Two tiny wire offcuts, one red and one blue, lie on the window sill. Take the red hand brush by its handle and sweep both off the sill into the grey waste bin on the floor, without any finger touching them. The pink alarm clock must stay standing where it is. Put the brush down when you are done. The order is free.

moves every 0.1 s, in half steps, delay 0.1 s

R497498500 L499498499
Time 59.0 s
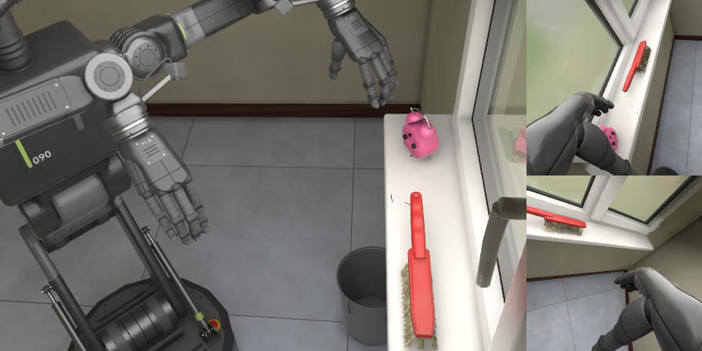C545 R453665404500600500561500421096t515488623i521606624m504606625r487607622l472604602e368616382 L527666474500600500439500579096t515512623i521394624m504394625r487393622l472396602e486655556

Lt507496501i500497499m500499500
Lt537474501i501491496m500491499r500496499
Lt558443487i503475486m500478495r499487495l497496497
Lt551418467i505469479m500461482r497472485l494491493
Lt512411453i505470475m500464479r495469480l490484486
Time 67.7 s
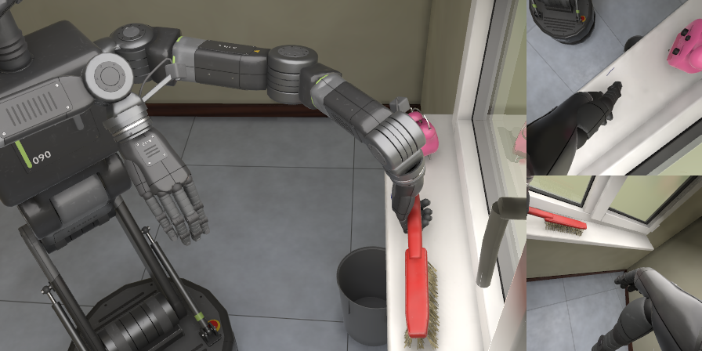C545 R453665404500600500561500421096t515488623i521606624m504606625r487607622l472604602e368616382 L562702430581558499557420479000t564405579i522432598m505430603r487435598l470440586e498664486

Li500508490m500510489r500509490
Li500499501m500508489r500507489
Lm500506489r500506489
Lm500507488r500500501
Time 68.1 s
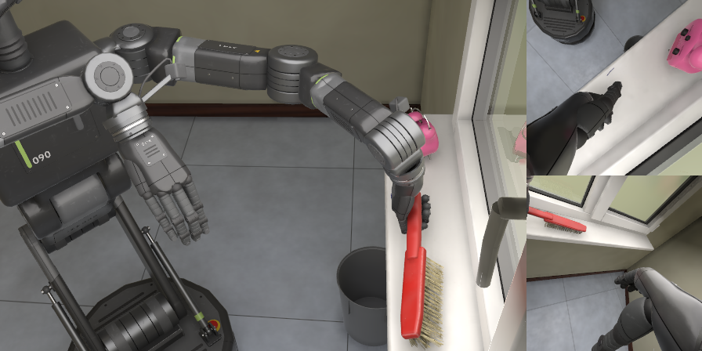C545 R453665404500600500561500421096t515488623i521606624m504606625r487607622l472604602e368616382 L562702430581558498557420479000t564405579i522439592m505442589r488446585l468433590e498664486

Lm500507488
Lm500506488
Lt499499500i500502498m500500499r500501499l501504497
Lt498499500m500500499r500501498
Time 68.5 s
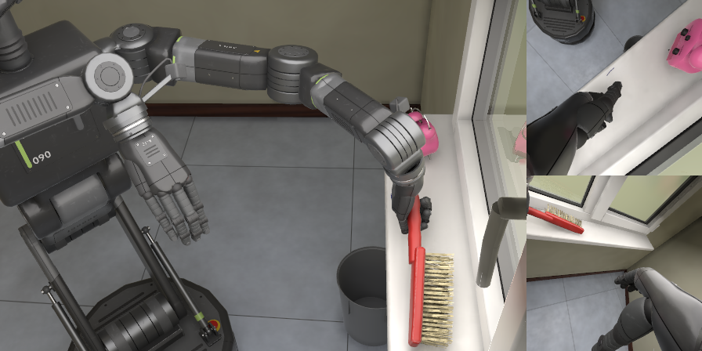C545 R453665404500600500561500421096t515488623i521606624m504606625r487607622l472604602e368616382 L562702430581558498557420479000t564404579i523436595m505450575r488445587l468434590e498664486

Lt496498500i500503497m500500499r500502497l501504497
Lt495498499i500504496m500500498r500502497l500504498
Lt495498499i500504496m500500497r500502497l500504498
Lt495498499i500503496m500500498r500502497l500504497
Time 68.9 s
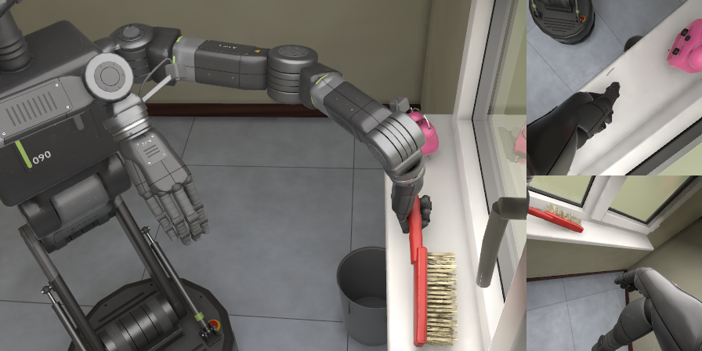C545 R453665404500600500561500421096t515488623i521606624m504606625r487607622l472604602e368616382 L562702430581558498557420479000t560402579i523440591m505450576r488448584l469438586e498664486

Lt496498499i500502497m500501497r500501497
L497494500i500502497m500501497r500501497
L497486500t498499499i500502497r500501497
L497478500i500502497m500500497r500501497l501501499
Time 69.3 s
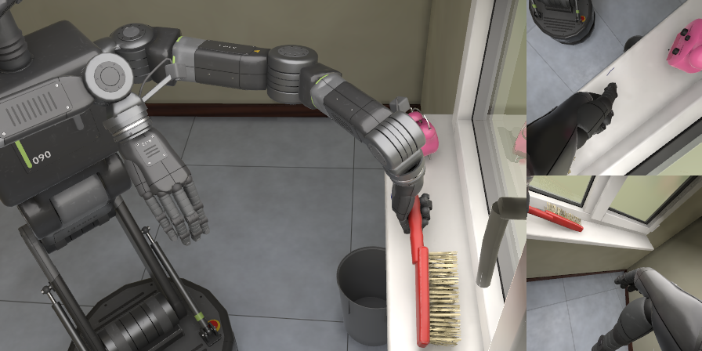C545 R453665404500600500561500421096t515488623i521606624m504606625r487607622l472604602e368616382 L562702430581558498557420479000t556400578i523443586m505451574r488449580l469441584e498664486

L496474501t499500500i500502497m500500497r500501497
L496476501i500502497r500501497
L496482501i500502497m500500497r500501497l500501499
Li500502497m500500497
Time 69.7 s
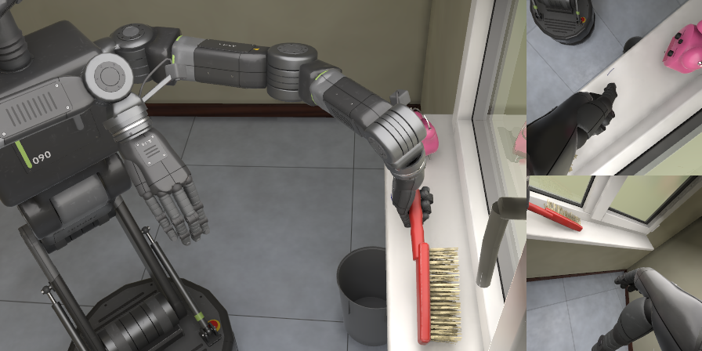C545 R453665404500600500561500421096t515488623i521606624m504606625r487607622l472604602e368616382 L562698430581558499556420479000t554400578i522445583m505453573r488450576l470441583e498663486

Lt501500500i500502497m500500497r500501497
L497496500497500500500t504501501i500501497m500500497
Lt507503501i500501497m500500497l500501499
Lt508504502i500501497m500500497r500501497
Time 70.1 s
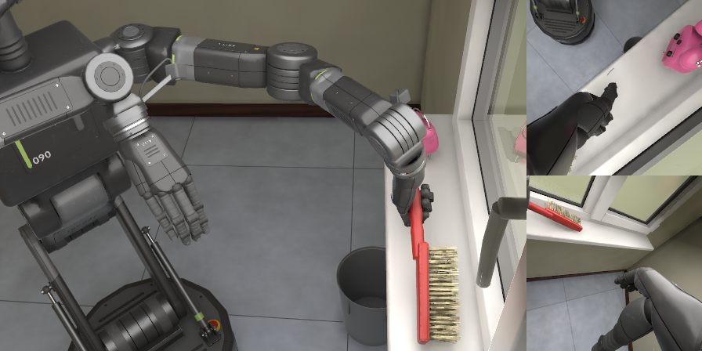C545 R453665404500600500561500421096t515488623i521606624m504606625r487607622l472604602e368616382 L562698430582558499556420479000t557401578i522447579m505454571r488451575l470441583e498662485

R496492501 L496490501i500501497m500500497
R496478501e504494499 L496476501496500501500i500501497m500500497l500501499e496492496
R496460501e506482497 L496456501i500501497m500500497r500501497e493482490
R496446501e506470497 L494442500i500501497m500500497e490470487
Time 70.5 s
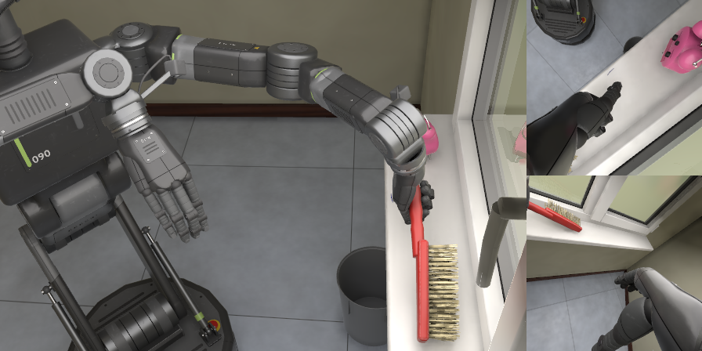C545 R453662404500600500561500421096t515488623i521606624m504606625r487607622l472604602e368615382 L562695430581558498557420480000t564404580i522449575m505455570r488452574l470442582e497662485

R494444500e504464499 L494442500i500501497m500500496l500501499e490466484
R497446500e504462499 L496444499i500501497e492464486
R499454499e504464499 L497452500l500501499e492466489
R497468500e506472497 L497466500i500501497e493474490
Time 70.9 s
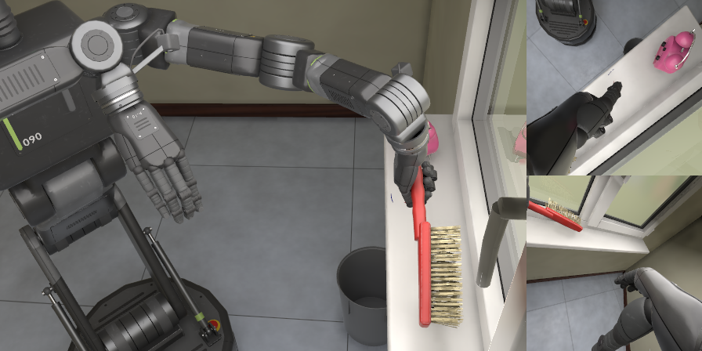C545 R453650404500600500561500421096t515488623i521606624m504606625r487607622l472604602e369606382 L562683430581558498557420480000t564405580i522450573m505456569r488453573l470442582e495654483

R497486500e506490497 Lm501500496r500501497l500501499e496492493
hold
Li500500497
Li500500497l500501499
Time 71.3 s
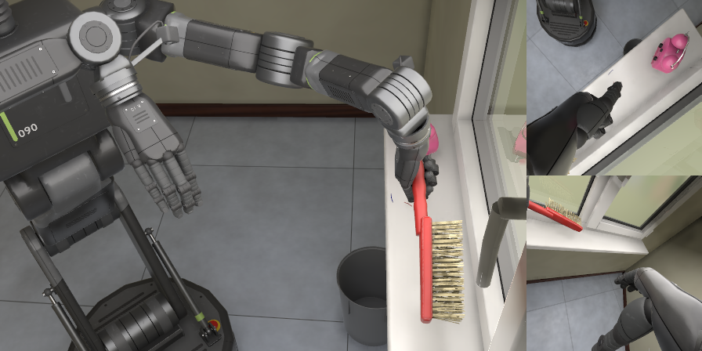C545 R453649404499600500561500421096t515488623i521606624m504606625r487607622l472604602e370605381 L562682430581558498557420480000t564405580i522451572m505457568r488454572l470443582e495653482

Lm500500496
Li500500497
L484502504496494504500l500501499
L465512510490486510500i500500497
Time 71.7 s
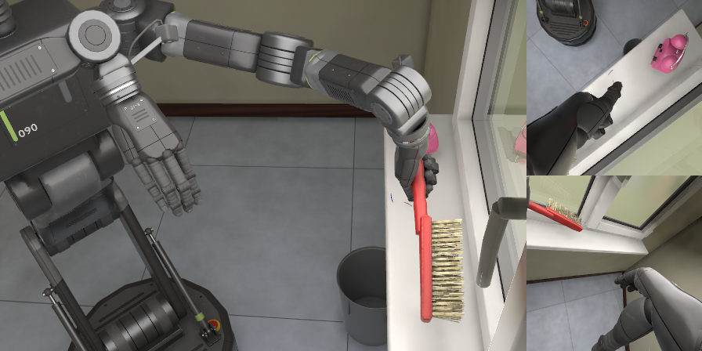C545 R453648404500600500561500421096t515488623i521606624m504606625r487607622l472604602e369605381 L562682430581559499557420481000t564405580i522452571m505458567r488454572l470443581e495653482

L446520514486476514500
L435524514483470517500i500500497m500499496r500500497l500501499
L428526510482468518500
L428524504480468520500
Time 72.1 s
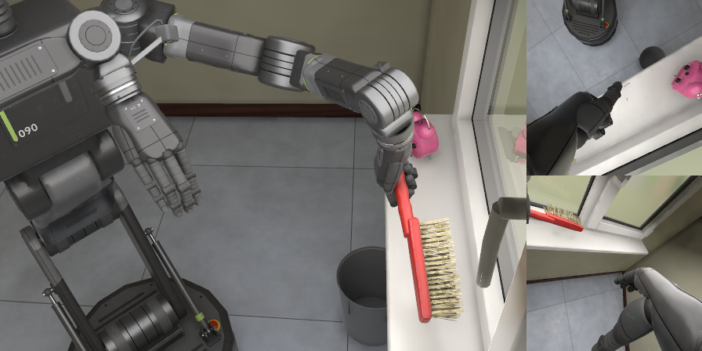C545 R453648404500600500561500421096t515488623i521606624m504606625r487607622l472604602e369605381 L551687433575566507566425497000t564405580i522452571m505458567r488454571l470444581e495658486

L428520499480468520500i500500497l500501499e501524524
L428520496480468520500r500500497e507508530
L426516491482468518500e507502533
L425516487480466520500l500501499e507500530
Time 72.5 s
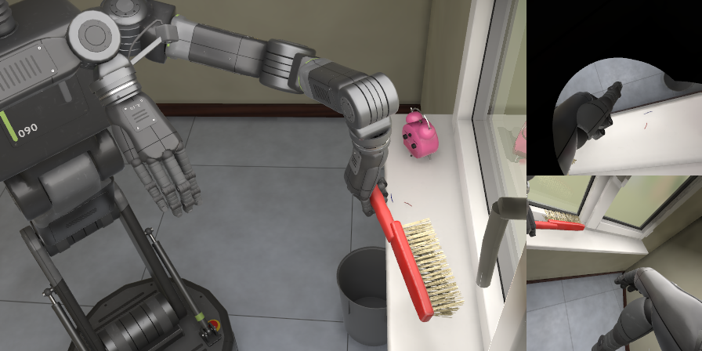C545 R453648404500600500561500421096t515488623i521606624m504606625r487607622l472604602e369605381 L535693432562577515573436524000t564405580i522453570m505458567r488454571l470444581e496664493

L426512483480468520500i500500497m500499496r500500497e506502523
L429510480480468520500e503508517
L431506476480468520500l500501499e499516510
L434504476480468520500r500500497e496522510
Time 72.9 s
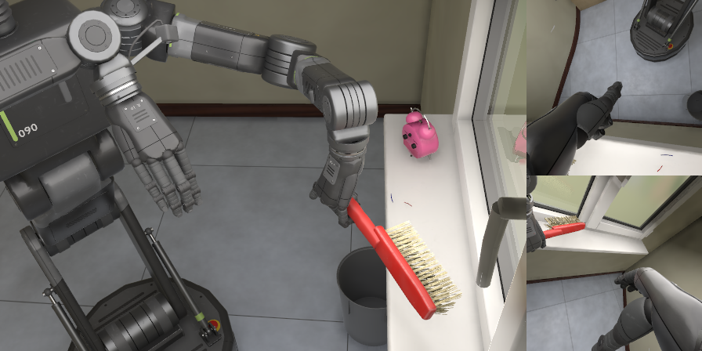C545 R453649404500600500561500421096t515488623i521606624m504606625r487607622l472604602e369605381 L522696429549585518573449545000t564405580i522453570m505458567r488454571l470444581e496664497

L436502476479468521500
L438502477477468520500
L443498480479470518500
L443498483477472520500r500500497l500501499
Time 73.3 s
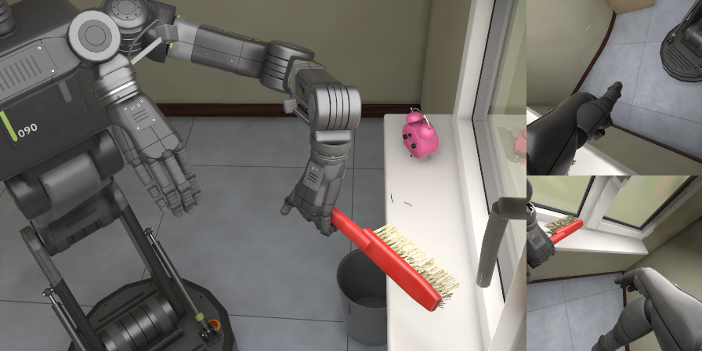C545 R453648404500600500561500421096t515488623i521606624m504606625r487607622l472604602e369605381 L509698424532593515567466566000t564405580i522453570m505458567r488455571l470445581e495669499

L448496487477472520500i501500497
L451496493476472521500
L456494499476474521500m500499496
L460494508475476520500i500500497r500500497e486534548
